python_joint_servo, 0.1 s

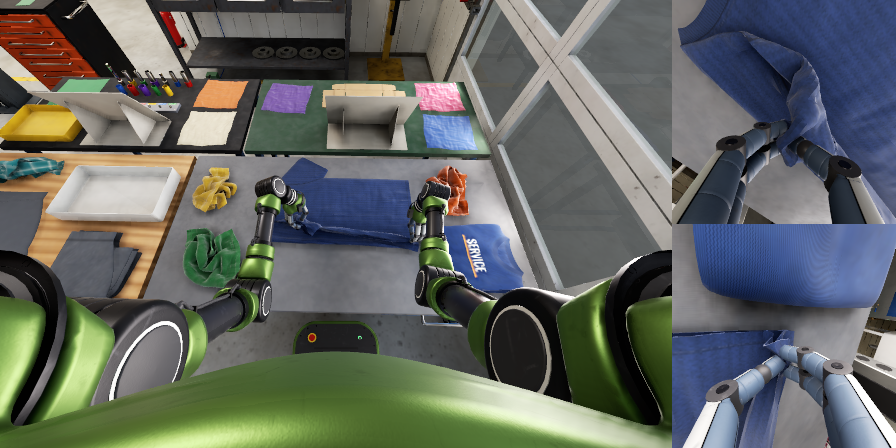R joints 13 18 68 9 -81 157, 495 -318 844, -54 1 -84, -83 -19 53, 0, tips 0 -8 145, 12 4 146, -12 5 147. L joints -2 13 82 30 -79 132, 547 153 882, -20 0 -98, 61 -78 -13, 0, tips 0 9 146, 12 -5 147, -12 -5 148. Torso joints 736. Base. Head 0 62. Camera 98 -1 1723, 47 0 -88, 0 -100 0
right.servo_j([0.233, 0.310, 1.189, 0.156, -1.416, 2.744])
right.gripper.move(0.000)
right.move_thumb(0.000, -0.008, 0.145)
right.move_index(0.012, 0.004, 0.146)
right.move_middle(-0.012, 0.005, 0.147)
left.servo_j([-0.029, 0.226, 1.427, 0.525, -1.379, 2.295])
left.gripper.move(0.000)
left.move_thumb(0.000, 0.009, 0.146)
left.move_index(0.012, -0.005, 0.147)
left.move_middle(-0.012, -0.005, 0.148)
torso.move(0.736)
base.move(0.000, 0.000, 0.000)
head.move(0.000, 1.083)

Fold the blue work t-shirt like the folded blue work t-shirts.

right.servo_j([0.245, 0.235, 1.336, 0.171, -1.432, 2.734])
right.move_thumb(0.000, 0.016, 0.131)
right.move_index(0.012, -0.014, 0.136)
right.move_middle(-0.012, -0.015, 0.136)
left.servo_j([-0.030, 0.117, 1.643, 0.518, -1.428, 2.325])
left.move_thumb(0.000, -0.018, 0.130)
left.move_index(0.012, 0.016, 0.136)
left.move_middle(-0.012, 0.017, 0.136)
head.move(0.002, 1.083)
